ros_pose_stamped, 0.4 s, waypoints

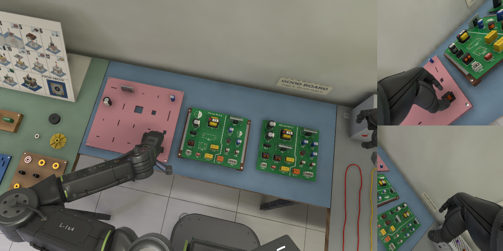R 439 -199 356, 0 0 -100, 97 26 0, 29, tips 13 10 104, 12 68 105, 6 37 63, -8 34 56, -18 32 50. L 375 296 49, 0 0 -100, -100 0 0, 14, tips 13 -21 105, 12 -58 106, 6 -36 62, -9 -33 55, -18 -33 50. Base. Camera 152 145 1009, 31 7 -95, 22 -98 0
right_pose: {position: {x: 0.4393, y: -0.1993, z: 0.3564}, orientation: {x: 0.610, y: 0.793, z: 0.000, w: 0.001}}
right_gripper: {position: 0.0295}
right_thumb: {thumb_x: 0.0125, thumb_y: 0.0102, thumb_z: 0.1043}
right_index: {index_x: 0.0121, index_y: 0.0680, index_z: 0.1051}
right_middle: {middle_x: 0.0055, middle_y: 0.0366, middle_z: 0.0626}
right_ring: {ring_x: -0.0081, ring_y: 0.0336, ring_z: 0.0556}
right_little: {little_x: -0.0178, little_y: 0.0325, little_z: 0.0502}
left_pose: {position: {x: 0.3748, y: 0.2958, z: 0.0491}, orientation: {x: 0.709, y: -0.706, z: 0.000, w: 0.001}}
left_gripper: {position: 0.0139}
left_thumb: {thumb_x: 0.0127, thumb_y: -0.0207, thumb_z: 0.1048}
left_index: {index_x: 0.0124, index_y: -0.0581, index_z: 0.1056}
left_middle: {middle_x: 0.0055, middle_y: -0.0364, middle_z: 0.0624}
left_ring: {ring_x: -0.0086, ring_y: -0.0333, ring_z: 0.0553}
left_little: {little_x: -0.0183, little_y: -0.0332, little_z: 0.0504}
base: {forward: 0.0000, left: 0.0000, turn_left: 0.000}

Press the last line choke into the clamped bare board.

right_pose: {position: {x: 0.4394, y: -0.1993, z: 0.3563}, orientation: {x: 0.610, y: 0.793, z: 0.000, w: 0.001}}
right_thumb: {thumb_x: 0.0125, thumb_y: 0.0103, thumb_z: 0.1043}
right_index: {index_x: 0.0121, index_y: 0.0684, index_z: 0.1051}
right_middle: {middle_x: 0.0055, middle_y: 0.0366, middle_z: 0.0623}
right_ring: {ring_x: -0.0082, ring_y: 0.0340, ring_z: 0.0551}
right_little: {little_x: -0.0176, little_y: 0.0325, little_z: 0.0503}
left_pose: {position: {x: 0.3746, y: 0.2961, z: 0.0312}, orientation: {x: 0.709, y: -0.706, z: 0.000, w: 0.001}}
left_gripper: {position: 0.0060}
left_thumb: {thumb_x: 0.0127, thumb_y: -0.0268, thumb_z: 0.1048}
left_index: {index_x: 0.0134, index_y: -0.0521, index_z: 0.1056}
left_middle: {middle_x: 0.0048, middle_y: -0.0364, middle_z: 0.0617}
left_little: {little_x: -0.0177, little_y: -0.0332, little_z: 0.0501}
base: {forward: 0.0000, left: 0.0001, turn_left: 0.000}
